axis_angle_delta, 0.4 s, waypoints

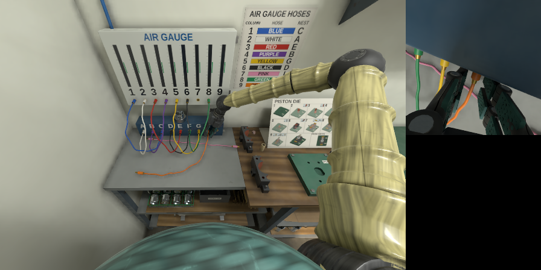R 787 -184 923, 6 33 -94, -17 -93 -33, 28. Base. Camera 130 -16 1564, 70 -14 -70, -19 -98 0

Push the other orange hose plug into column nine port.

position: -3.5 -3.4 13.3; rotation: 0.33 0.94 -0.14 0.4
base: 0.0 0.0 0.0
